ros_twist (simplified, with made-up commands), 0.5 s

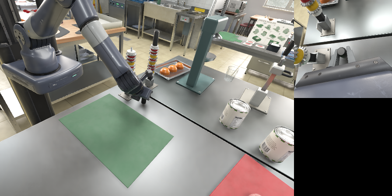R 590 157 39, 1 70 -71, 100 -1 0, 24. Base. Camera 859 -420 512, -32 73 -61, 87 48 11

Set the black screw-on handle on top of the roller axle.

twist: {linear: {x: -0.010, y: -0.012, z: 0.155}, angular: {x: 0.01, y: 0.01, z: -0.17}}
gripper: {position: 0.019}
cmd_vel: {linear: {x: 0.000, y: 0.000}, angular: {z: 0.000}}
